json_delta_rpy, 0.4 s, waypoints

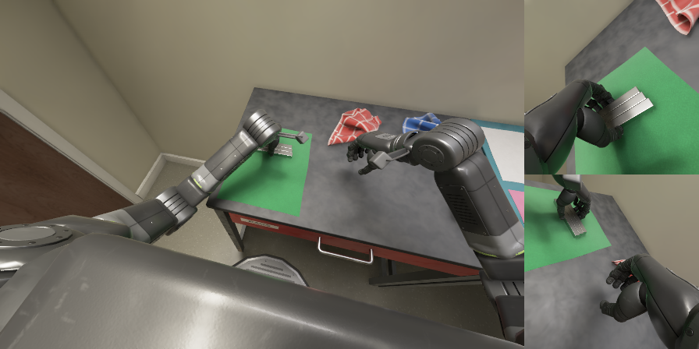R 430 -167 954, 0 0 -100, 85 52 0, 31, tips 15 24 124, 21 70 126, 4 70 126, -13 71 122, -28 72 109. L 503 85 862, 0 0 -100, -100 0 0, 42, tips 15 -24 124, 21 -81 125, 5 -81 125, -13 -81 122, -28 -86 110. Base. Head 14 58. Camera 67 15 1409, 50 13 -86, 24 -97 0

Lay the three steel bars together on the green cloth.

{"right": {"position": {"x": -0.2, "y": -0.2, "z": 0.1}, "grip": 0.33, "thumb": {"thumb_x": 0.2, "thumb_y": -0.5, "thumb_z": 0.0}, "index": {"index_x": 0.0, "index_y": 0.7, "index_z": 0.0}, "middle": {"middle_x": 0.0, "middle_y": -0.3, "middle_z": 0.0}, "ring": {"ring_x": 0.0, "ring_y": 0.1, "ring_z": 0.0}, "little": {"little_x": 0.1, "little_y": 0.2, "little_z": 0.0}}, "left": {"position": {"x": 1.9, "y": 0.2, "z": -2.1}, "rotation": {"roll": 0.0, "pitch": -0.3, "yaw": 0.0}, "grip": 0.28, "thumb": {"thumb_x": 0.0, "thumb_y": -14.0, "thumb_z": -4.0}, "index": {"index_x": 0.0, "index_y": 8.0, "index_z": -1.0}, "middle": {"middle_x": 0.0, "middle_y": 4.0, "middle_z": -1.0}, "ring": {"ring_x": 0.0, "ring_y": 2.0, "ring_z": 0.0}}}
